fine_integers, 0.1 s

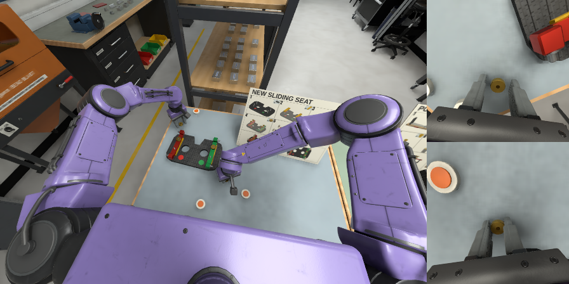R 332 -17 15, 0 0 -100, -46 89 0, 24. L 623 288 15, 0 0 -100, -74 68 0, 42. Base. Head 9 58. Camera 118 11 676, 52 8 -85, 16 -99 0
33176,-1741,1529,-7411,30526,72,2371,62310,28774,1498,12641,-28748,-22,4171,0,0,0,1572,10138

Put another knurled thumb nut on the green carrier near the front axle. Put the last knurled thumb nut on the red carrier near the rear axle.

33167,-1752,1538,-7418,30524,76,15,62329,28788,1552,12637,-28747,-8,172,1,0,-1,1570,10136
